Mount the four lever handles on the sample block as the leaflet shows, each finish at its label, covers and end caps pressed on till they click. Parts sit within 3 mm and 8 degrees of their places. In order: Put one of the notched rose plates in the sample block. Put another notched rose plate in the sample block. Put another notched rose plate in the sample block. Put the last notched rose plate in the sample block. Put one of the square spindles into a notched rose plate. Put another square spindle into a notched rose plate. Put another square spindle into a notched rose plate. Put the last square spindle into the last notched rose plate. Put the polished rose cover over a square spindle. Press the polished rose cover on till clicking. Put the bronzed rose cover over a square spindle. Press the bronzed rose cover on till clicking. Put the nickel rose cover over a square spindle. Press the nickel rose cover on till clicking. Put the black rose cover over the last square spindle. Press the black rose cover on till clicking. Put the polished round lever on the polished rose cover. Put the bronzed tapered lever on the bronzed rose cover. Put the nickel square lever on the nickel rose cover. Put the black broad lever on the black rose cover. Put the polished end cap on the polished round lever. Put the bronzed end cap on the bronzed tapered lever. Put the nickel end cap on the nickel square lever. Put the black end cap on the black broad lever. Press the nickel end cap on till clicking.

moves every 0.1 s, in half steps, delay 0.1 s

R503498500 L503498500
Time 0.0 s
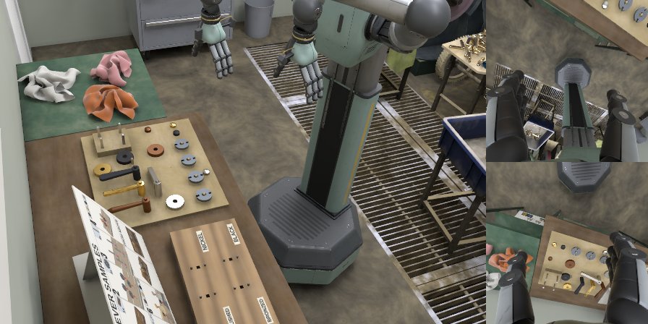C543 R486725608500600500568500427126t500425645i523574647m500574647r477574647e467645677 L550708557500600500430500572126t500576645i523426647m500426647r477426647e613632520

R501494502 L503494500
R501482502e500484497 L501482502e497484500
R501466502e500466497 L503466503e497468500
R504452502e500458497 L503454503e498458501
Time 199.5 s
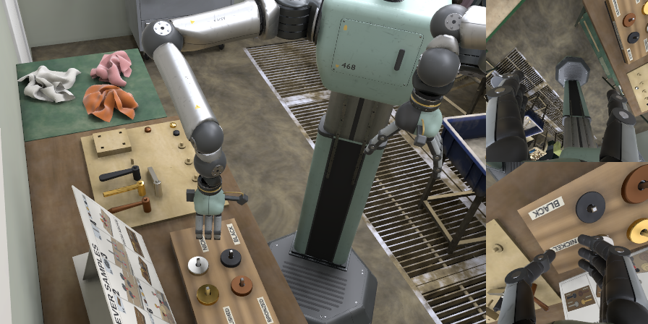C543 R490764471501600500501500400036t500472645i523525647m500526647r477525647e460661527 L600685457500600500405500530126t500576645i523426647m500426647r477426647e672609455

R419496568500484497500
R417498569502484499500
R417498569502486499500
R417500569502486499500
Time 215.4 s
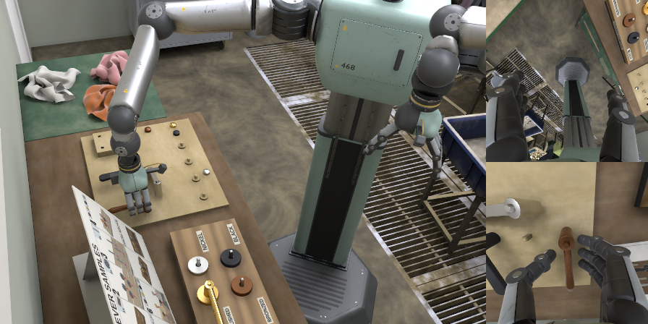C543 R440779500506600502535500406034t500474645i523525647m500525647r477525647e453665557 L599685457500600500405500530126t500576645i523426647m500426647r477426647e672609455

Rt500506500i500495500m500495500r500495500
Rt500506500i500495500m500495500r500495500
Rt500506500i500495500m500495500r500495500
Rt500506500i500499500m500495500r500495500
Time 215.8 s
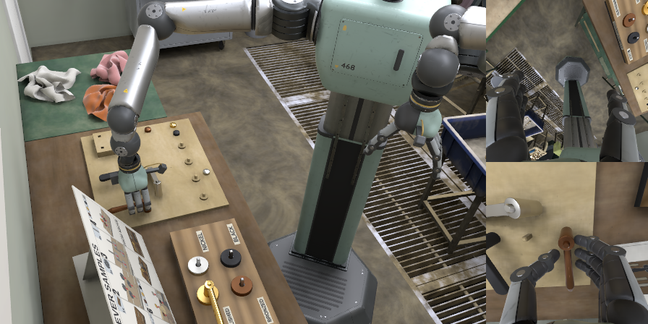C543 R440779500506600502535500406021t500480645i523519647m500519647r477519647e453665557 L599685457500600500405500530126t500576645i523426647m500426647r477426647e672609455

Rt500506500i500501500m500495500r500495500
Rt500506500m500495500r500495500
Rt500501500m500495500r500495500
Rm500497500r500499500
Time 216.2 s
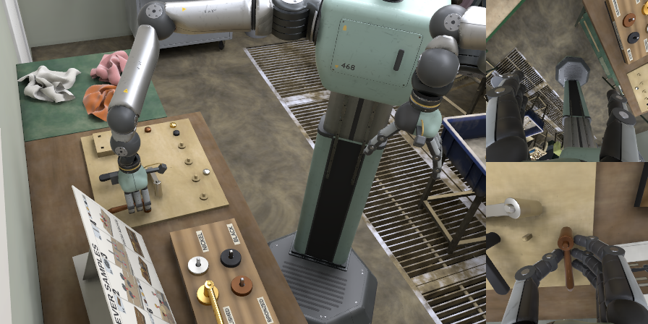C543 R440779500506600502535500406010t500486646i523519647m500514647r477514647e453665557 L599685457500600500405500530126t500576645i523426647m500426647r477426647e672609455

Rt500510496i500494498m500496498r500496498
Rt500519491i500490497m500492496r500492496
Rt500525487i500487496m500488495r500488495
Rt500523488m500488495
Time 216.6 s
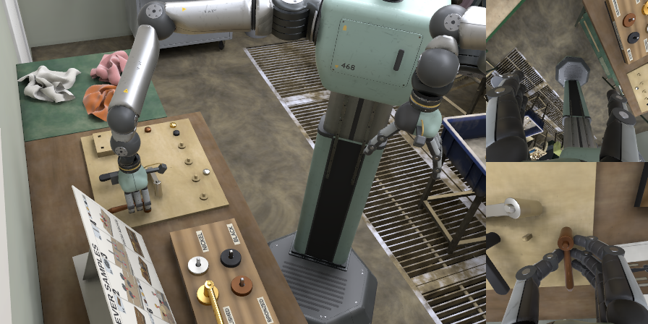C543 R440779500506600502535500406007t500487645i523518647m500512647r477513647e453665557 L599685457500600500405500530126t500576645i523426647m500426647r477426647e672609455

hold
Ri500487496r500487495
hold
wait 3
R504494502
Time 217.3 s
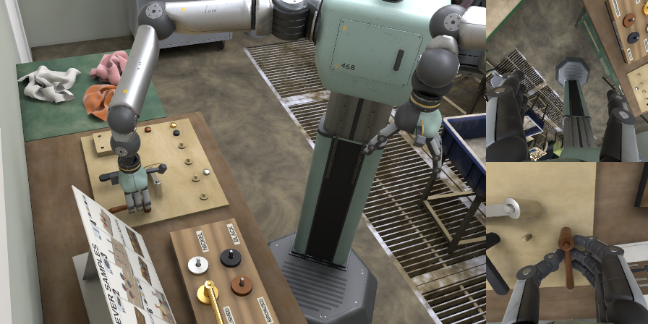C543 R440779500506600502535500406006t500488645i523518647m500512647r477513646e453665557 L599685457500600500405500530126t500576645i523426647m500426647r477426647e672609455

hold
hold
R504484502
R504468502
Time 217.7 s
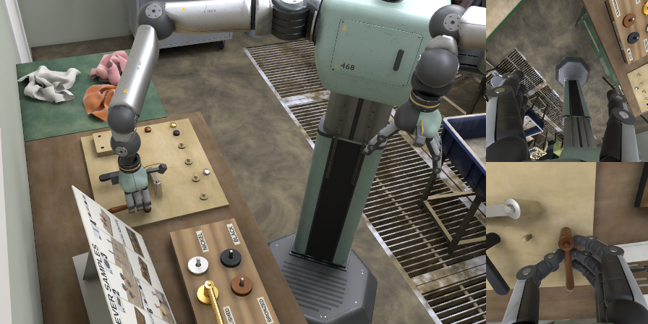C543 R440779500506600502535500406006t500488645i523518647m500512647r477513646e453665558 L599685457500600500405500530126t500576645i523426647m500426647r477426647e672609455

R510448497
R524434488500496500500
R554436472498482501500
R579450455497466500500e500482474
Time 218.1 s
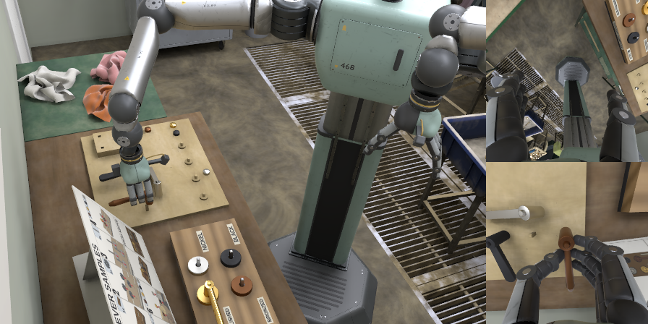C543 R443768498506600502538499407006t500488645i523518647m500512647r477513647e453662561 L599685457500600500405500530126t500576645i523426647m500426647r477426647e672609455

R593464443497458500500
R596472438498456501500
R595478439498454501500
R592478436496454501500
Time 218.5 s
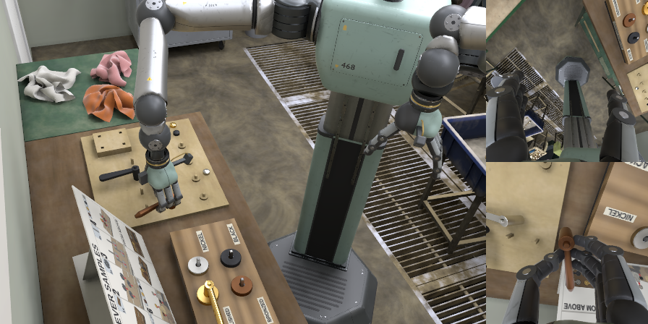C543 R463761486505600501565498424006t500488645i523518647m500512647r477513647e453659553 L599685457500600501405500530126t500576645i523426647m500426647r477426647e672609454

R592480436497452500500e516494418
R593482433498452501500e524492409
R589482429497452503500e530492407
R586484425497452500500e536490404
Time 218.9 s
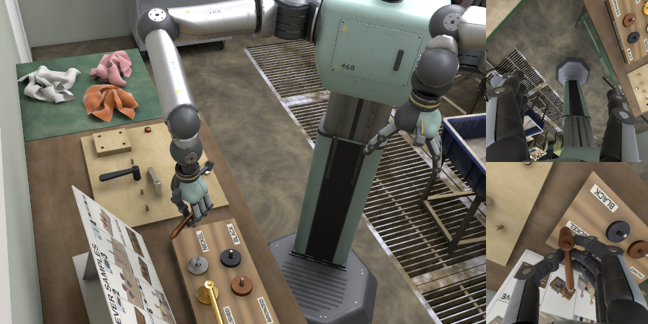C543 R482757471503600501588498452006t500488645i523518647m500512647r477513647e456658536 L599685457500600500405500530126t500576645i523426647m500426647r477426647e672609455

R584488422497450500500
R580490423497450503500
R579490419497448503500
R576490416497448503500
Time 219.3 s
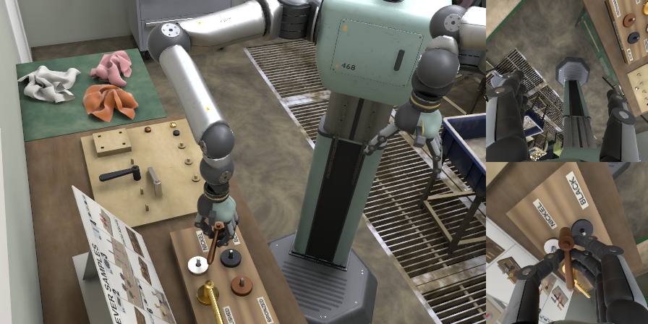C543 R499756453502600501599498488006t500488645i523518647m500512647r477513647e465657516 L599685457500600500405500530126t500576645i523426647m500426647r477426647e672609454

R573494416498448501500
R569498416498450501500
R553504429498462501500
R537510450498478501500
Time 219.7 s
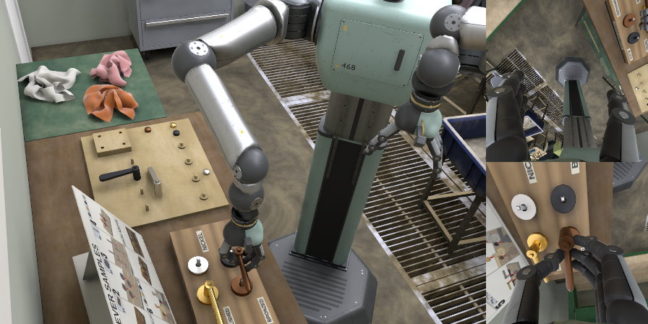C543 R514755434501600501597499526006t500489645i523518647m500512647r477513647e481656497 L600685457500600500405500530126t500576645i523426647m500426647r477426647e672609455

R520514474498490501500
R505518493
R498514504e508502494
R498506504t500521490i500487495m500487495e506498498
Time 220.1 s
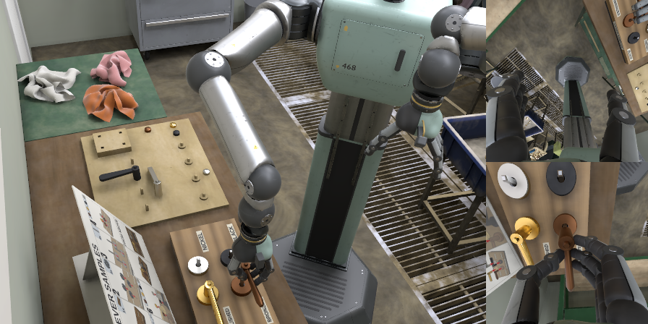C543 R517760429500600501595500532006t500489645i523518647m500512647r477513647e489658490 L600685457500600500405500530126t500576645i523426647m500426647r477426647e672609454

R501498502
hold
hold
hold
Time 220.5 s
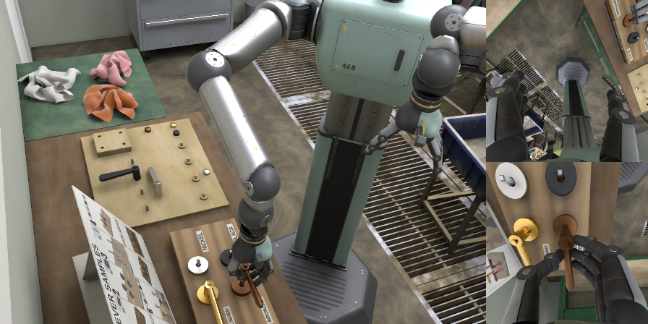C543 R517760429500600500595500532006t500488645i523517647m500512647r477513647e490658490 L600685457500600500405500530126t500576645i523426647m500426647r477426647e672609455

hold
hold
R498498504
hold
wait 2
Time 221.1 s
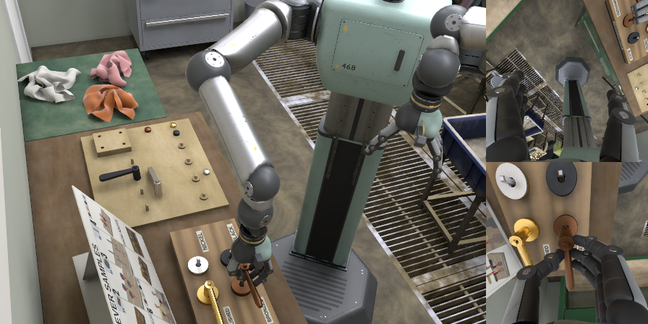C543 R517760429500600500595500532006t500488645i523517647m500512647r477513647e489658490 L600685457500600501405500530126t500576645i523426647m500426647r477426647e672609455

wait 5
R498498504
R498502504502502499500
R498502504
R500502503
R500508503
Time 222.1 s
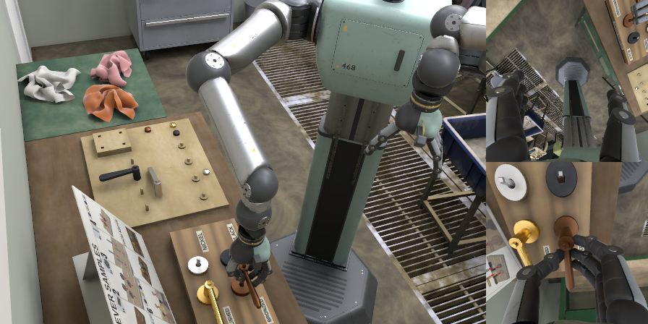C543 R516761429501600501595499531006t500488645i523517647m500512647r477513647e489659490 L600685457500600501405500530126t500576645i523426647m500426647r477426647e672609455

R503512503
R503506503
hold
hold
